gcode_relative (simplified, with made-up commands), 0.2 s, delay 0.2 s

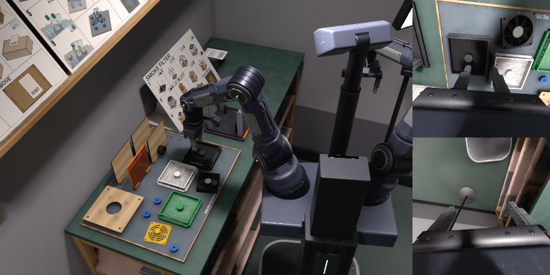R 361 -105 274, 0 0 -100, 0 100 0, 110. L 163 498 127, 1 0 -100, -97 26 -1, 42. Base. Camera -1021 200 1345, 70 15 -70, 15 -99 -7

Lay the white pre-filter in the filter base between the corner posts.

T2 G91 G1 X-32.6 Y27.5 Z-13.3 A-0.1 B0.2 C0.0 S46.2
